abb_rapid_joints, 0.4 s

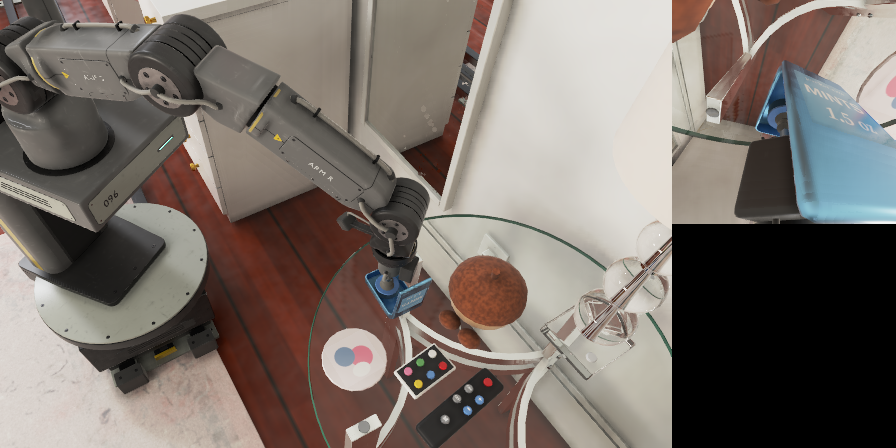R joints 0 68 4 54 -4 58 4, 693 21 16, 0 0 -100, -1 -100 0, 40. Torso joints 273. Base. Camera 790 -421 741, -25 57 -78, 91 41 1
MoveAbsJ [0.0,68.3,4.0,54.3,-4.3,57.7,4.2], vmax, fine, tool0;
g_MoveTo 40.0;
Set_torso [273.4];
Set_base [0.0,0.0,0.0];

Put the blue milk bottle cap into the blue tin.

MoveAbsJ [-0.7,63.6,3.1,57.5,-4.9,57.6,5.1], vmax, fine, tool0;
